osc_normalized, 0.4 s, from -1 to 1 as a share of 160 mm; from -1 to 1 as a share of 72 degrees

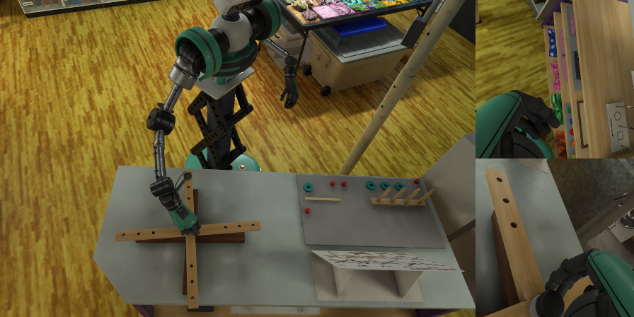R 371 -620 957, -1 0 -100, 100 0 -1, 31, tips 15 24 124, 24 70 126, 7 71 125, -10 40 66, -21 39 59. L 238 218 946, 12 -90 -41, -59 -40 70, 52, tips 15 -13 124, 21 -80 125, 4 -81 125, -12 -80 121, -27 -83 110. Base. Camera 763 -928 2077, -34 49 -80, 76 65 8

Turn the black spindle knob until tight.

[0.006, 0.001, -0.007, -0.002, 0.003, -0.658, 0.74, 0.006, 0.101, -0.029, -0.002, -0.049, -0.015, -0.004, -0.051, -0.015, 0.000, 0.000, -0.030, 0.007, 0.003, -0.026, 0.000, 0.000, 0.000, 0.000, 0.000, 0.000, -0.09, 0.000, 0.000, 0.000, 0.000, 0.000, 0.000, 0.000, 0.000, 0.000, 0.000, 0.000, 0.000, 0.000, 0.000, 0.000, 0.000, 0.000, 0.000]
